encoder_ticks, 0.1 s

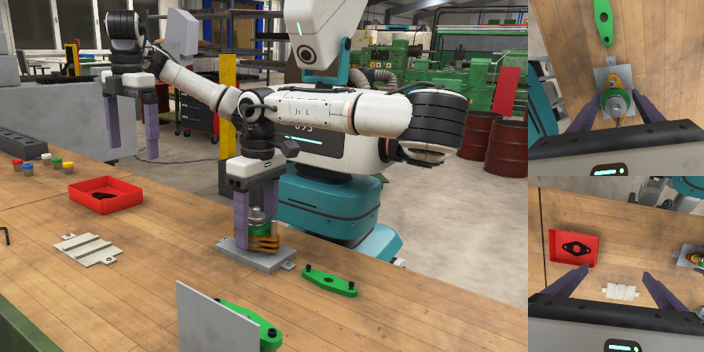R joints 134 55 -106 102 -61 105 -134, 401 -290 177, 0 0 -100, -1 100 0, 128. L joints 109 20 -93 111 108 -87 0, 349 29 45, 0 0 -100, 100 0 0, 76. Torso joints 253. Base. Camera 934 496 418, -75 -58 -32, -62 79 2
3577,2679,837,3203,1349,3247,524,128,3286,2275,993,3315,3275,1056,2054,76,253,0,0,2048

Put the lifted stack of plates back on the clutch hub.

3577,2679,837,3203,1349,3247,524,128,3286,2275,993,3314,3276,1055,2053,76,253,0,0,2048
